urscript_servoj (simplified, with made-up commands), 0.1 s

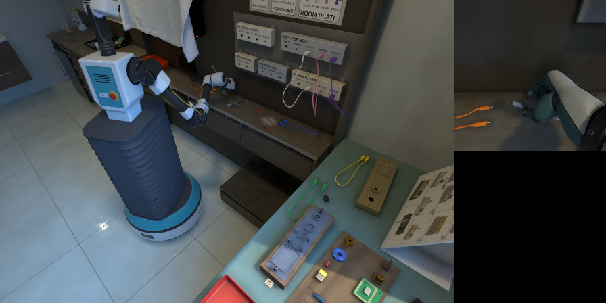R joints 13 28 102 18 -61 65, 563 -370 797, 41 41 -82, 70 -71 -1, 16, tips 15 25 124, 15 68 126, 6 43 75, -10 40 66, -22 39 60. Torso joints 268. Base. Camera -903 -874 1643, 69 25 -68, 28 -96 -7
servoj([0.2262, 0.4939, 1.7885, 0.3076, -1.0569, 1.1368])
rq_move(213)
set_thumb([0.015, 0.025, 0.124])
set_index([0.015, 0.068, 0.126])
set_middle([0.006, 0.043, 0.075])
set_ring([-0.010, 0.040, 0.066])
set_little([-0.022, 0.039, 0.060])
set_torso([0.268])
set_base([0.000, 0.000, 0.0000])

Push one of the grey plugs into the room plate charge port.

servoj([0.2329, 0.4750, 1.7723, 0.2947, -1.0497, 1.1258])
rq_move(212)
set_middle([0.006, 0.044, 0.074])
set_little([-0.021, 0.039, 0.059])
set_base([0.000, 0.000, 0.0001])
